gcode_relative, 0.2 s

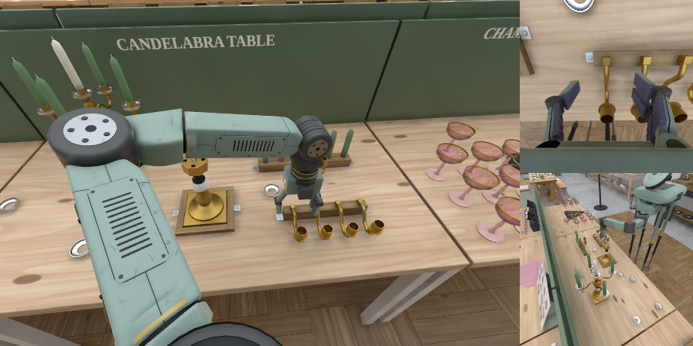R 569 -269 824, 4 -1 -100, -28 -96 0, 86. Base. Camera 232 -30 1353, 67 -26 -70, -36 -93 0

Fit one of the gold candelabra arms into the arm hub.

G91 G1 X-0.9 Y-0.5 Z-4.9
